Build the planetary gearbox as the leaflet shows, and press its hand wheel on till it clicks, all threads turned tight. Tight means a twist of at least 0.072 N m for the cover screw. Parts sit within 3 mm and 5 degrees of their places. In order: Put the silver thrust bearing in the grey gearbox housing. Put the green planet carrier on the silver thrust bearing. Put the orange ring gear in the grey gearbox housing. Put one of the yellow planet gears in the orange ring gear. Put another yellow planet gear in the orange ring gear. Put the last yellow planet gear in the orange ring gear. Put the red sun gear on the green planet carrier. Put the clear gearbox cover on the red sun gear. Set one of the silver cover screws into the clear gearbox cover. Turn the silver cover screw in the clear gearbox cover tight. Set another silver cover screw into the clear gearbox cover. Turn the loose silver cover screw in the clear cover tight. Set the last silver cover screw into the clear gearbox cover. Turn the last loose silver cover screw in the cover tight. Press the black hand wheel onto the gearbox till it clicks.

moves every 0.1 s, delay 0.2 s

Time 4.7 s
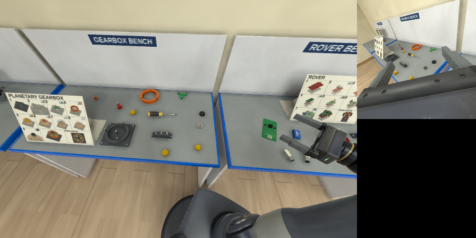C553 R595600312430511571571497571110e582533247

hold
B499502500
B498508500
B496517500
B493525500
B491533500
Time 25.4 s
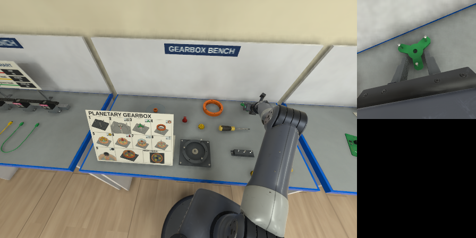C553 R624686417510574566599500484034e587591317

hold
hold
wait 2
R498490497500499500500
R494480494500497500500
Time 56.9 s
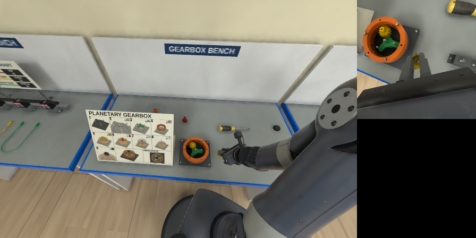C553 R553666323472583548586500551015e562535275

R446500501500485501500
R450503499500486500500
R468510497500491500500
R485514498500496501500
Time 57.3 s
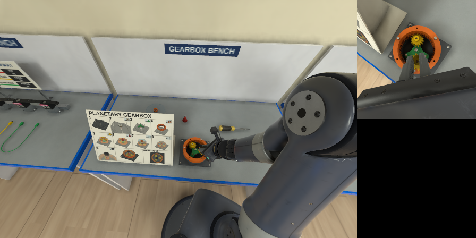C553 R528664325461583540571500570015e550535277

R497510500
R500503500
hold
hold
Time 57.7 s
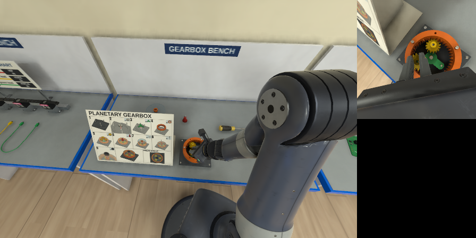C553 R519669324457583536565500576015e546538283

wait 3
R501501499500499500500
R501503499
R501504499500499500500
R500504499
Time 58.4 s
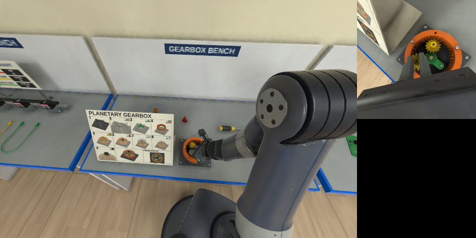C553 R519669324457583536565500576015e546538283

R500505499
R501505500
R501505500
R501505499
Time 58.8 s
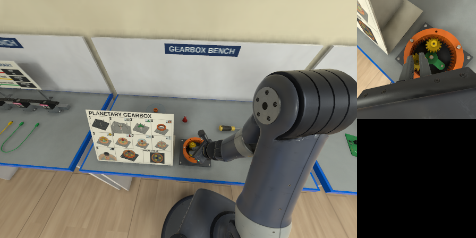C553 R519671324457583535564500577015e546540286

R500504499
R501505500
R501505499
R501505499
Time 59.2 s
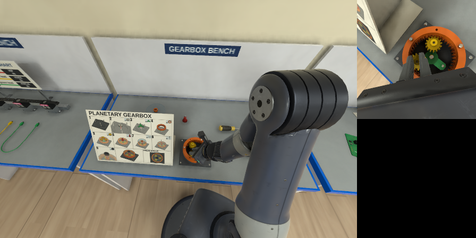C553 R519674324457583535564500577015e546542289

R500505499
R500504499
R501503499
hold
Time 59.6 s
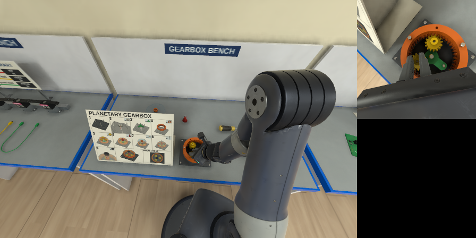C553 R519676324457583535564500577015e546543292

hold
hold
R500500499500500500510
R500500499500500500504
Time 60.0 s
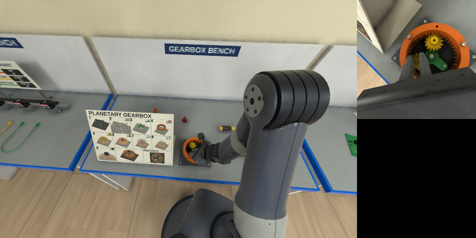C553 R519677324457583535564500577015e546544293

hold
hold
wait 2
R501489500
R504479500501501500515
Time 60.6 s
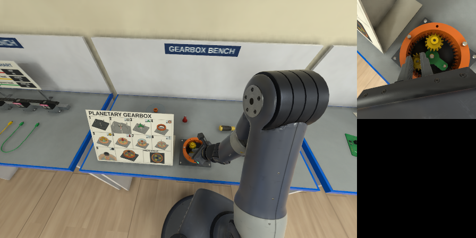C553 R519677324457583535564500577019e545544293

R519478504501505500500
R537481509500510501500
R549487512500514501500
R553492511501515500500
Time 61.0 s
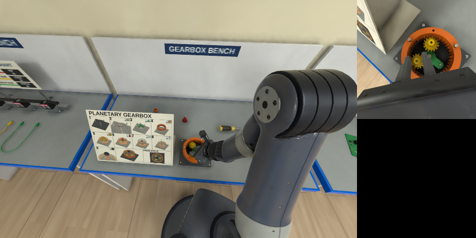C553 R522671325458583537566500575030e548539285

R556495509501516500500
R557496506501516500500
R557497503501516500500
R556498502501515500500
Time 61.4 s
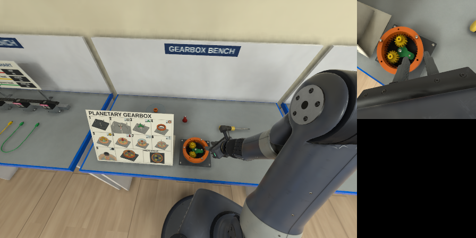C553 R544666330466582546581500559034e559537280

R558499500501515500500
R557500497500515500500
R556501494500515500500
R556502491501515500500
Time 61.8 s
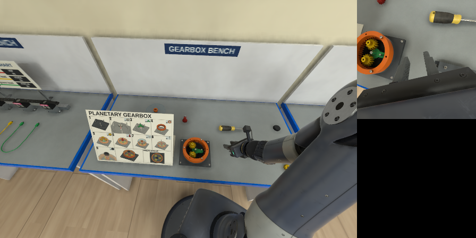C553 R569666331477581554592500539034e570537276

R555502488501514500500
R554503486501514499500
R554504484501514499500
R554504481501514500500
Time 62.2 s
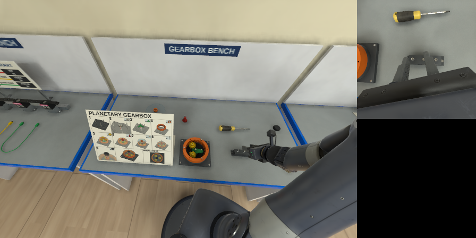C553 R593666327489580558598501518034e581539272

R552505479500513500500
R551506477500513499500
R550507475501512499500
R548508473501512499500
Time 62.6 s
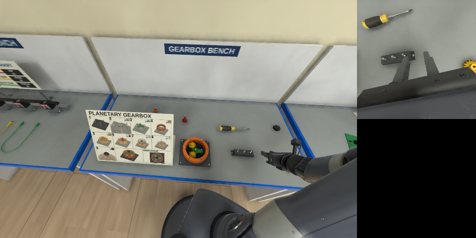C553 R616668319501580560600501498034e591542267

R544508472500511499500
R540507473500510500500
R530505479501508500500
R520504485500506499500
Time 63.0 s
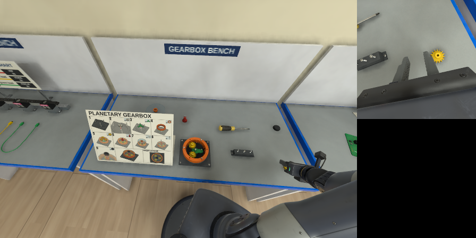C553 R636672308512579560598500480034e601546260

R510502492
hold
hold
hold
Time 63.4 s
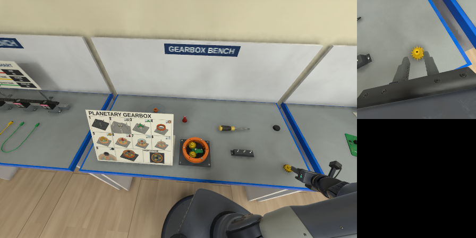C553 R646674301517579559596500472034e606549257

hold
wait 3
R501507506500495500500
R502515513500491500500
R503519516500492500500
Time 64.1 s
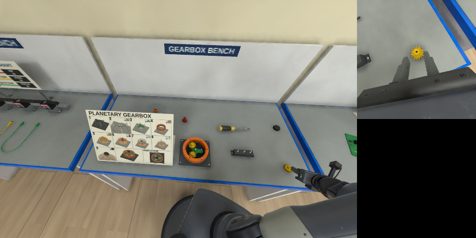C553 R646674301517579559596500473034e606549257

R502519515
R501515512
R501511508
R501506504
